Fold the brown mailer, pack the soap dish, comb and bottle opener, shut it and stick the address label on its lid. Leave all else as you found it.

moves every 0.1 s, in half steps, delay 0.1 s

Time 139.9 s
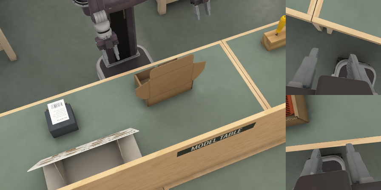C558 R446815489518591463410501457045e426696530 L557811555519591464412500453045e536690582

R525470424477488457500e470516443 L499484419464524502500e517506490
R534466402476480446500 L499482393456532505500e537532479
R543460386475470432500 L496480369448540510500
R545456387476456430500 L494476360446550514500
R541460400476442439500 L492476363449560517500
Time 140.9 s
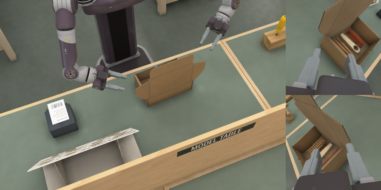C558 R464799445593537501491524403045e410724492 L554801495445548432417479552045e554715562

R535502461463432534500 L497494411500574465500
R538508469463442539500 L497500418503562458500
R539516476466452538500 L495508426503546458500
R544530493475472526500 L478524445500528470500
R546544514489490510500 L461540463
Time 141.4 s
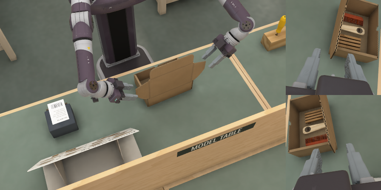C558 R473802436566568531541502409045e423743484 L552802473434569469455497589045e550738543

R533534519 L468532484
L484512497
hold
hold
hold
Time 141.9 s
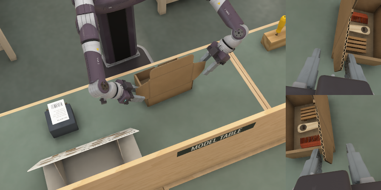C558 R479808438564570531543500410045e428747484 L547808470436571470457499590045e546743539

L499498502
hold
R499496506
hold
hold
L498498504501500498500
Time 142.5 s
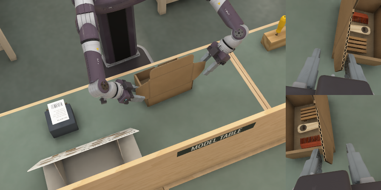C558 R479807438564570530543500410045e428746485 L547808470436571470457499590045e546743539

hold
R498498504500500500460 L498498504500500500460
R498498504500500500460 L498498504500500500460
R498498504500500500472 L498498504500500500476
hold
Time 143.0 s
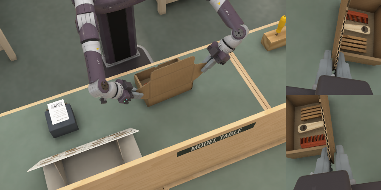C558 R479808438564570531543500410007e428747484 L547808470436571470457499590007e546743539

R499498506500508500500 L497498503500492500500
R497498512500528500500 L492498508498472499500
R496498520500546500500 L487498514498454499500
R495498526499554502500 L482498521500446500500
R497498527499558502500 L481498518500444500500
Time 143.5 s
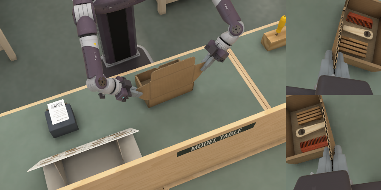C558 R479807439569570519525500403006e427733488 L546808471443571459441500581006e545730542

R500498526499558502500 L480498515501442498500
R502498525501558503500 L477498514503442499500
R505498524501558503500 L475498513502444501500
R507498525500558500500 L474498510500444500500
R509498524500558500500 L475498507500444500500
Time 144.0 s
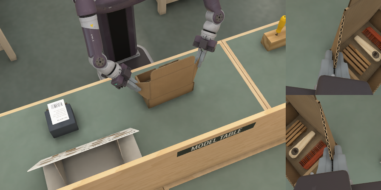C558 R479807445568571481473500404006e428714500 L542808475472571435408500540006e536711547

R512498523499558502500e528490567 L474498504500444500500e467488501
R513498521499558502500 L475498502500444500500
R514498519500554500500 L475498502500446500500
R511498516500540500500 L480498502500460500500
R506498511500524500500 L487498499500476500500
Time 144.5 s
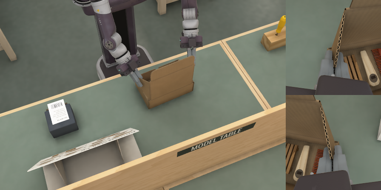C558 R481807450549571449428500431006e434712518 L537808476508571430401500489006e520705547

R506498507500518500500 L491498496500482500500
R505496502498518499500 L493498497500484500500
R508496506500516500500 L492498499500484500500
R511496509501514498500 L492496499498484499500e480506502
R511498509501522498500e518482488 L490496498498478499500e471508501
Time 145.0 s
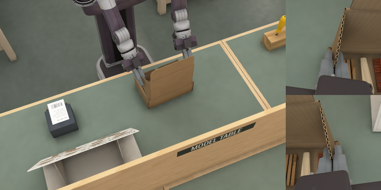C558 R483807451538571441416500446006e433719528 L534808476521572433404500471006e514705546

R514498508500536500500 L486496492498464499500
R514498508499544502500e576458470 L482496492500458500500e471504487
R506500507499530502500 L487498494500472500500
hold
hold
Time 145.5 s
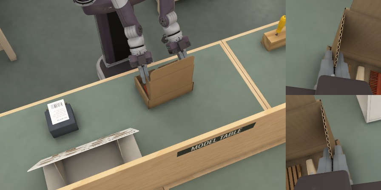C558 R486807453521571433404500471006e446711524 L532808474538571441416501446006e505707544

hold
R495504511485500495500 L495504511485500494500e495512491
R489512519473500488500 L492512518473500486500
R490516524468500484500 L489516521468500484500
R490514524468500484500 L489516521468500484500
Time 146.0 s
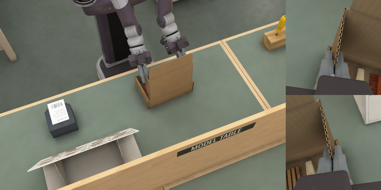C558 R485809455523563426404501471006e445716527 L531809476542564435416499446006e504709542

R490518522466500483500 L489520521466500483500
R492520518466500483500 L489522519466500483500
R493522516467500486500 L492524518468500484500
R493522516467500486500 L493526516467500486500
R493524516466500483500 L494526515467500486500
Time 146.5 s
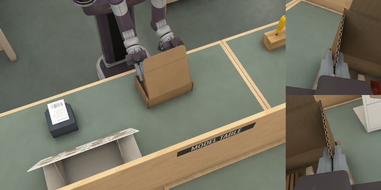C558 R483814460530535411405506470006e446731530 L528814481549534420416495446006e500726537

R494522515470500485500e540570474 L494526515471500485500
R496514509480498491500 L495518511482500490500
hold
L499500502498500499500
hold
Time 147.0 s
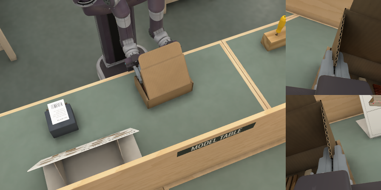C558 R482819462533512406406509468006e452745527 L527819483551512415415492448006e498743534

hold
hold
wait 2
R500498500
hold
hold
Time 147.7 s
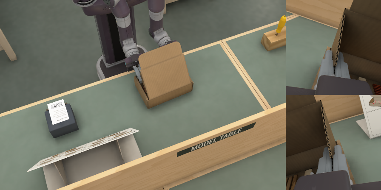C558 R482819462533512406406509468006e452745527 L527819483551512415415491448006e498743534

hold
L499500502500500500540
L499500502500500500540
L499500502500500500540
L501498503500500500524
L501498503
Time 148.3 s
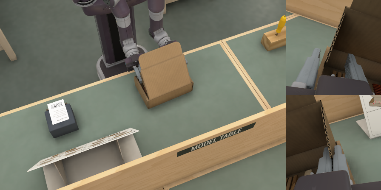C558 R482819462533512406406509468006e452745527 L527819483550513415415491448046e498743534

hold
hold
hold
R499498502499498502500 L485496524
R497498501498494504500 L462490562
R495498502498492505500 L479482587503496503500
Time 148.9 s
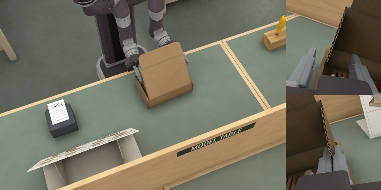C558 R482819462534512407406508467006e452745527 L526819485550513415415491448060e497743535

R493498501497492507500 L538474589510486513500
R496498500497490507500 L580462568507488534500
R498500499495490507500 L581446540497498557500
R498500499496492505500 L560426509483512569500
L535408476470528568500
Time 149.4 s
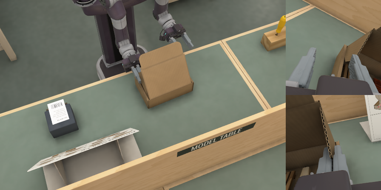C558 R480819462541512409409502459006e448745524 L535810503550528418422474444060e508726543

L511396450464546556500
L495390432468564538500
L481398428476576516500
L471414431485582494500
L461436439493582475500
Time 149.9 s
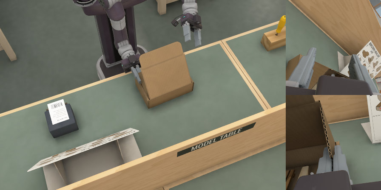C558 R480819462542511410409500458006e448745523 L537785490496519402428432490060e530708560

L452456446502578460500
L445472452506574450500
L440486458510568443500
L439498465513562440500
L437506470515558437500
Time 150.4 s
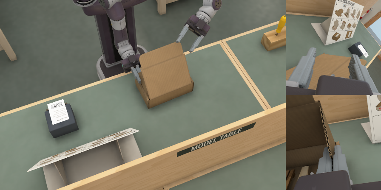C558 R480819462542511410409500458006e448745524 L524775476443533425420458543060e531704556

L437514475514554434500
L438516477511552430500
L432520475508550432500
L421526472507548435500
L426532485504538451500
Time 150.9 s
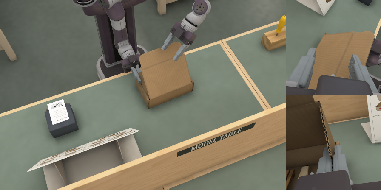C558 R480819462542511410409500458006e448745524 L508779468447575460438497578060e518701548

L449536512500520474500
L470542535
L480546541
L487554536
L491564520
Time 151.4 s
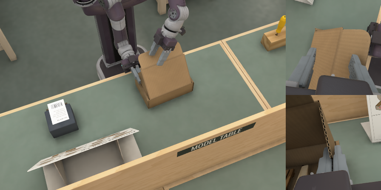C558 R480819462542511410409500458006e448745523 L495789471460586469453510588060e508701546

L499566502
L510564482
L507536490502502501500
R499496502 L492490518504502502500
L487464529504502502500
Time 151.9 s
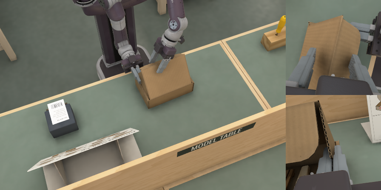C558 R480819461542511410409500458006e448745523 L495803471459586471454508588060e509709540

L490476522
hold
hold
L500500500
hold
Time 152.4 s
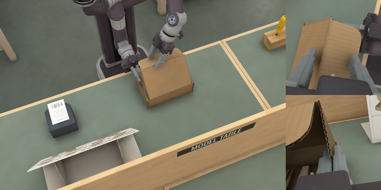C558 R480819462542511410409500458006e448745524 L493799475458587473455506589060e508705543

R499498502500500500514
hold
hold
hold
R498498505
R489496526499502502500
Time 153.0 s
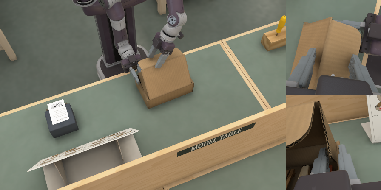C558 R480819462542511410409500458020e448745524 L493799475458587473455506589060e508705543

R479492548e512488516 Le502502496
R476490559500502500500e517486521 Le501502498
R474492554e515488515 Le499502502
R474500524508490506500e490482483 Le500506500
R474508491518478510500
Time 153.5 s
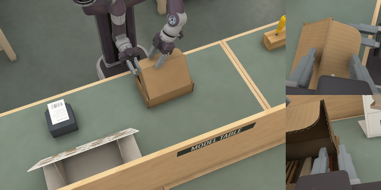C558 R475817473541512410409500459020e450742527 L493799475458586473455506589060e508705543

R472512475521474511500
R475512472521474511500
R505516454514482508500
R533520436
R532520453
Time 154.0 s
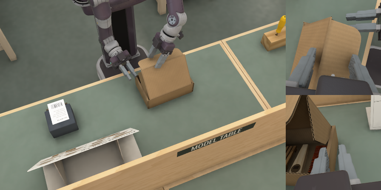C558 R471821466555530422419500442020e437735515 L493799475458587473455506589060e508705544

R516516483
R504512500
R500516504
hold
R500516504
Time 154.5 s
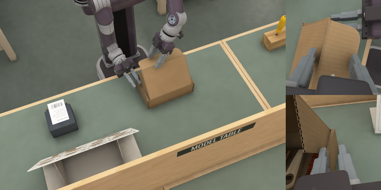C558 R475824459556529422419500442020e439740512 L493798475458587473455506589060e508705544

hold
hold
L502522501498502499500
L504546502
L505558498496500498500
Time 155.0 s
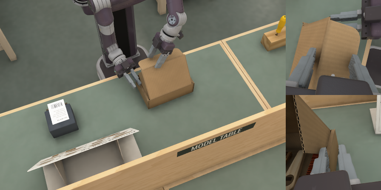C558 R475824459556528422419501442020e439740512 L493800475458586472455507589060e509706543

L508556491493498497500
L509556489491496496500
L508554486487492494500
L506548492480488491500
L504538502475484487500
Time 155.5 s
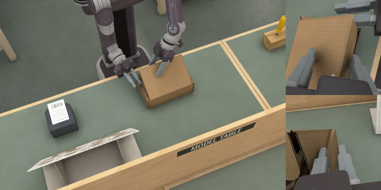C558 R475824459556528422419501442020e439740512 L495814474460585466453513587061e510714539

L498530519480484487500
L492522527486488492500
L495514522493494495500
L498508510
hold
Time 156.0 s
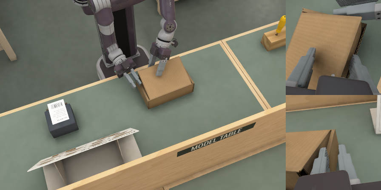C558 R476824459556528422419501442020e439740512 L494821477472581448446531578061e505718547

hold
R485496504504500506520 L498500504512506507520
R470476509 L499500508525514513500
R447460521 L500500511529518513500
R421458535503502499500 L501504513527516512500
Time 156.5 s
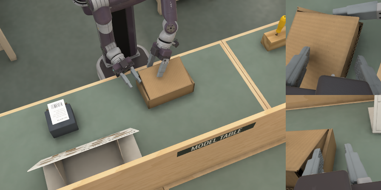C558 R473822460556530423419500441040e436737513 L494821478466584457449522583080e507716543

R403468536513510486500 L499518517520512509500
R397480520525518472500 L498532514511506505500
R393492501539530456500 L499532508
R387500488546540444500 L498526504
R383500484545544437500 L499520502
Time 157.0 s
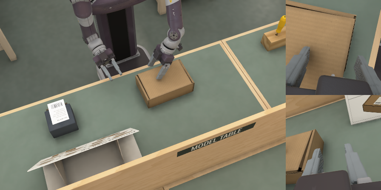C558 R448816466552534422415525454040e418727512 L494826480458586473456507590080e511720536

R378502484542546433500 L499514502
R373502481539546432500 L499514502
R368502477535544430500
R364500476528542431500
R362500477524538436500
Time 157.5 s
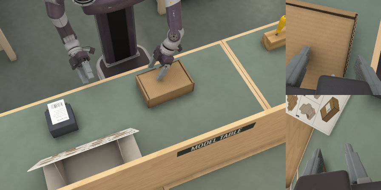C558 R415816462542535416441580504040e391727511 L494827480458586471456509589080e511721536

R361500478521532442500
R371500481517526451500
R420500489509516469500
R472498494
hold
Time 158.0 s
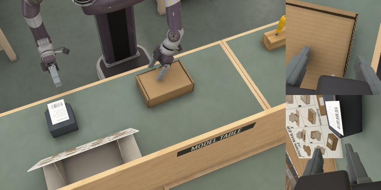C558 R383817457536530412488595528040e369731516 L494827480459586471456509589080e511721536

hold
hold
hold
R503500499
R505500498
hold
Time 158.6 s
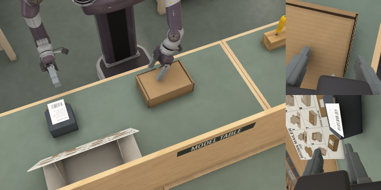C558 R383816457536530412489595528040e369731516 L494827480459586471456509589080e511721536

hold
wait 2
R492518479487500494500 L501490503
R485536459473500488500 L506466496506500501500
R483542453467502486500 L520446478505502498500
R486536457468502488500 L537436470506502496500
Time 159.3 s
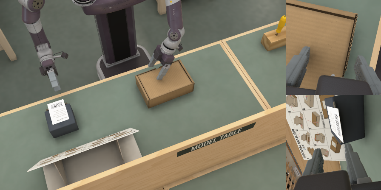C558 R381820452537520409493598519040e367741513 L495825480459587473456507589080e511719537

R495524461474502491500 L546434465504500495500
R506514461484500493500 L548436464504500495500
R512506464493502497500 L549438463505500493500
R514502469 L544442465505500493500
R508500482 L527462479
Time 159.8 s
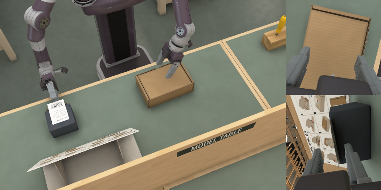C558 R380827441537500407500600500040e369760508 L505808470463590477457505590080e514714537

R502500496500500500500 L509484495
R501498503
hold
hold
hold
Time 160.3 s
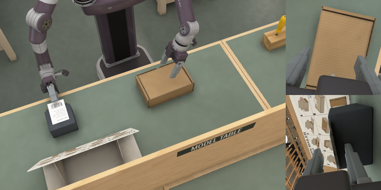C558 R381827438537500407500600500040e370761507 L509804467464591478457505590080e515714536

R500498504 L501500503
L503500503
R500496504
L501500503
hold
hold
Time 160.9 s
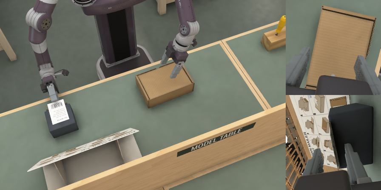C558 R381827438537500407500600500040e370761507 L509804467464591478457505590080e515714536

R501498503500500500460 L503498499500502500460
R501496503 L504498495500502500460
R501480503 L504498495498502499460
R502462501
R502450501500500500500 L502498505
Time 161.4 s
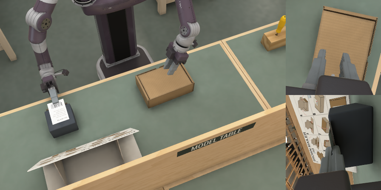C558 R381826438537500407500600500000e370759507 L509804466464591478458505591026e516715536

R503446499502500501500
R502442495504500502500
R502440495505500502500
R503440497505500502500
R510442502505498502500
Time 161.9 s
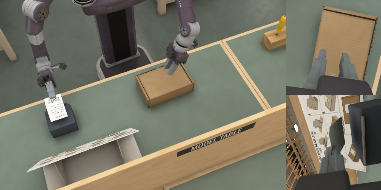C558 R382812437537504407499600503000e372744507 L509804466464591478458505591026e516715536

R549462522504498502500
R593484543
R618494554502498501500
R622496556
R622498556501498503500
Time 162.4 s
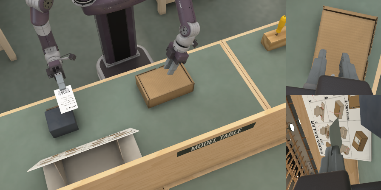C558 R398804444537508407498600507000e382732507 L509804466464591478458505591026e516715536

R622498556
R620498555500498500500
R620500555500498500500
R620500555502498501500
R621500553502498501500
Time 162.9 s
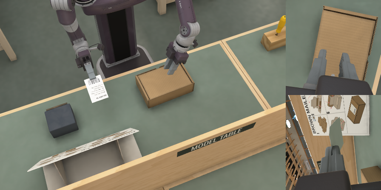C558 R430804457537510408496600509000e408730505 L509804466464591478458505591026e516715536

R622502551
R622506551502498501500
R621508548
R621512547502498501500
R623516543
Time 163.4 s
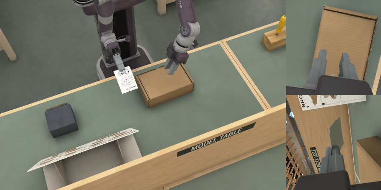C558 R462805469538512408496599511000e445731516 L510804466464591478458505591026e516715536

R623518539502498501500
R622522536
R615524533502498501500
R572516521
R525504509502498501500
